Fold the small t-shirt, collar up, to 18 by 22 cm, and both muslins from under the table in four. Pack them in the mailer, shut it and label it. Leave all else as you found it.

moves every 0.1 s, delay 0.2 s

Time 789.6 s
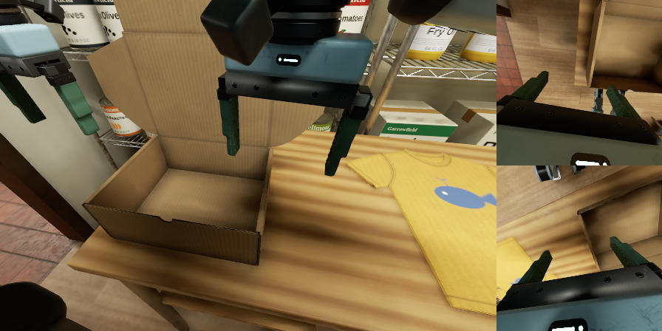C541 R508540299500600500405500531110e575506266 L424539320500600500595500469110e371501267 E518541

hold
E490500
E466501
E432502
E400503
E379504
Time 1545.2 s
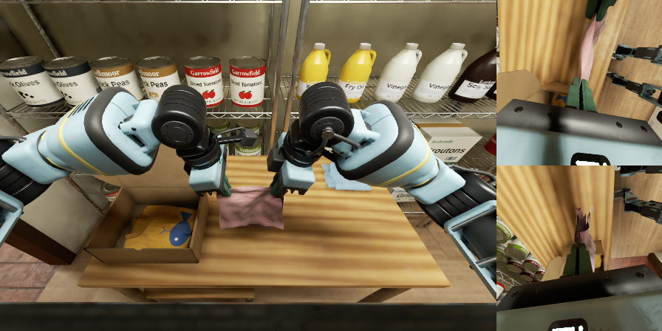C544 R513590322478597513501513401003e593572303 L486590322522597513501514401003e400557303 E500544

B499540499
B499540499
B499541500
B499540500
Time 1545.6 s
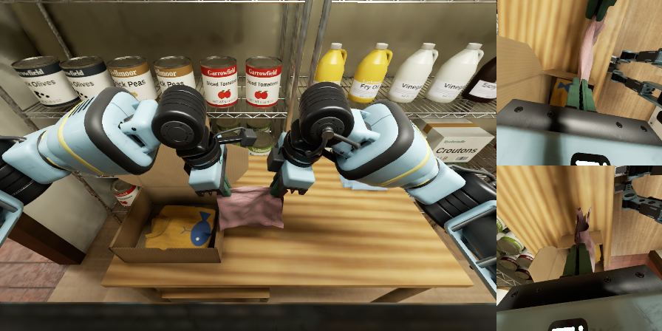C544 R513590322478597513501513401003e593572303 L486590322522597513501514401003e400557303 E500544

B500539500
B500538499
B499538500
B499536500
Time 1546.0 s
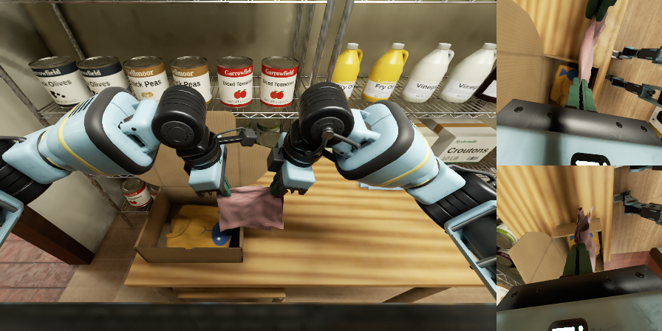C544 R513590322478597513501513401003e593572303 L486590322522597513501513401003e400557303 E500544

B499535500
B500533499
B500532499
B500530500
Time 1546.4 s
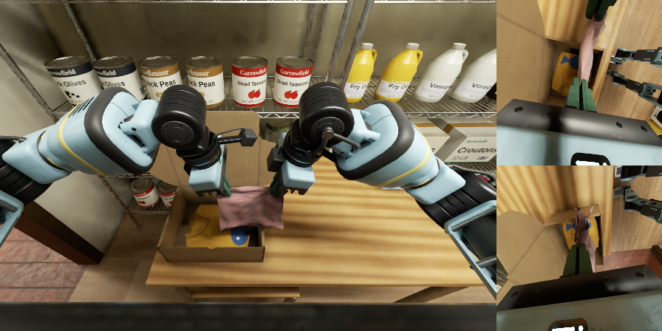C544 R513590322478597513501513401003e593572303 L486590322522597513501514401003e400557303 E500544

B499528500
B499526500
B499523500
B500521500
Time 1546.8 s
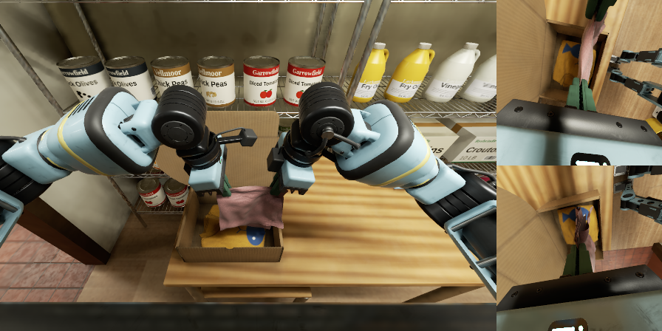C544 R514590322478597513501513401003e593572303 L486590322522597513501513401003e401557303 E500544

B500519500
B500516500
B500513500
B500510500
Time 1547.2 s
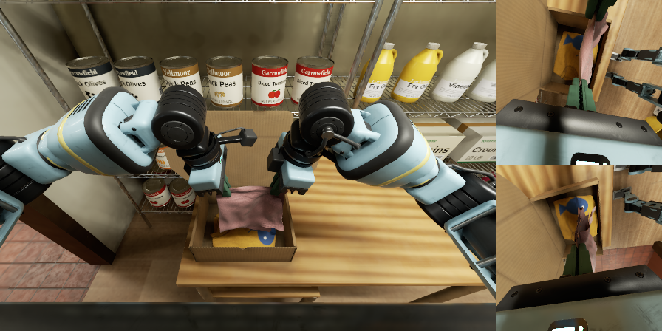C544 R514590322478597513501513401003e593572302 L486590322522597513501513401003e401557303 E500544

B500508500
B500505500
hold
hold
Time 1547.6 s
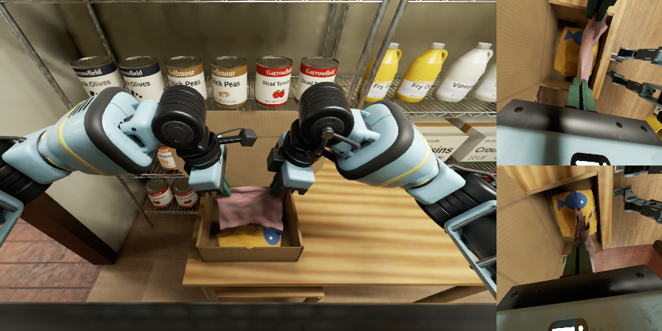C544 R513590322478597513501513401003e593572303 L486590322522597513501513401003e400557303 E500544

hold
hold
hold
hold
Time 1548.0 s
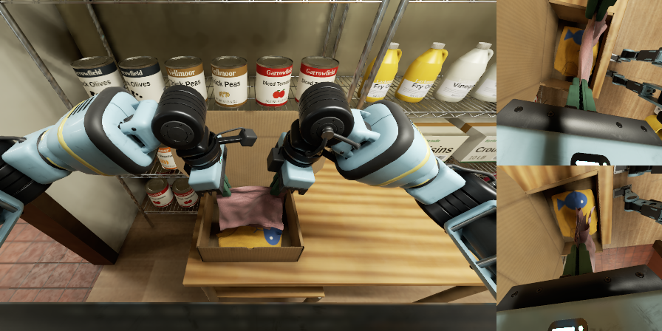C544 R513590322478597513501513401003e593572303 L486590322522597513501513401003e400557303 E500544

hold
hold
hold
hold
